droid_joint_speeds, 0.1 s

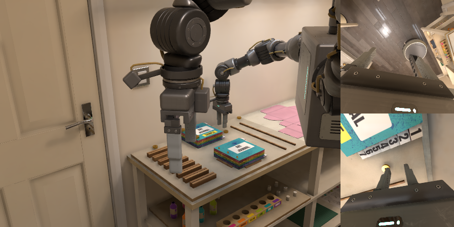R joints 65 67 -91 70 -64 -1 -129, 438 -615 832, 0 0 -100, 67 -74 0, 37. L joints -7 134 10 112 -70 40 126, 384 501 1247, 0 0 -100, 0 -100 0, 110. Torso joints 810. Base. Camera 258 1029 1521, 25 -90 -35, -97 -25 -4

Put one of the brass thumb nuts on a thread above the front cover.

[-0.09, 0.12, 0.03, 0.45, 0.06, -0.19, 0.29, 0.66, -0.02, 0.00, 0.00, -0.02, 0.01, 0.00, -0.01, 0.00, 0.000, 0.000, 0.000, 0.00]
